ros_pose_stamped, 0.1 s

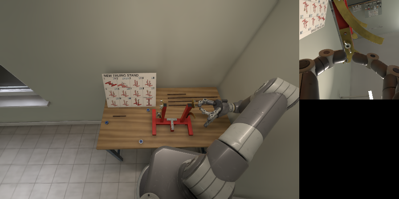R 487 -57 258, -19 98 -3, -95 -18 26, 10, tips 0 -17 165, 30 122 159, 0 16 162, -30 125 157. Base. Camera 9 172 982, 54 12 -83, 22 -98 0
pose: {position: {x: 0.4873, y: -0.0572, z: 0.2584}, orientation: {x: -0.487, y: 0.525, z: 0.593, w: 0.369}}
gripper: {position: 0.0096}
thumb: {thumb_x: 0.0000, thumb_y: -0.0172, thumb_z: 0.1646}
index: {index_x: 0.0303, index_y: 0.1224, index_z: 0.1591}
middle: {middle_x: 0.0000, middle_y: 0.0157, middle_z: 0.1619}
ring: {ring_x: -0.0303, ring_y: 0.1249, ring_z: 0.1568}
base: {forward: 0.0000, left: 0.0000, turn_left: 0.000}

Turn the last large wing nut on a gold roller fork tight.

pose: {position: {x: 0.4873, y: -0.0573, z: 0.2584}, orientation: {x: -0.486, y: 0.525, z: 0.594, w: 0.369}}
gripper: {position: 0.0000}
thumb: {thumb_x: 0.0000, thumb_y: -0.0071, thumb_z: 0.1652}
index: {index_x: 0.0303, index_y: 0.1255, index_z: 0.1560}
middle: {middle_x: 0.0000, middle_y: 0.0097, middle_z: 0.1639}
ring: {ring_x: -0.0303, ring_y: 0.1241, ring_z: 0.1569}
base: {forward: 0.0001, left: 0.0000, turn_left: 0.000}
